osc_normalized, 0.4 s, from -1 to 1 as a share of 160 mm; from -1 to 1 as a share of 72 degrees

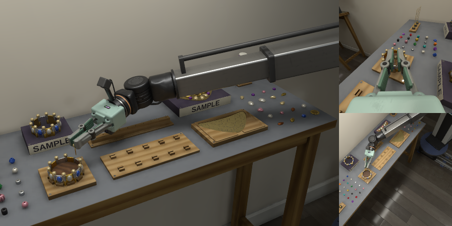R 1118 -25 943, 79 60 -15, 61 -79 3, 7. Base. Camera 1119 754 1447, -24 -83 -50, -96 28 0

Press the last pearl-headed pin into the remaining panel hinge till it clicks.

[0.005, 0.000, -0.009, 0.006, -0.001, -0.005, 1.00, 0.000, 0.000, 0.000]
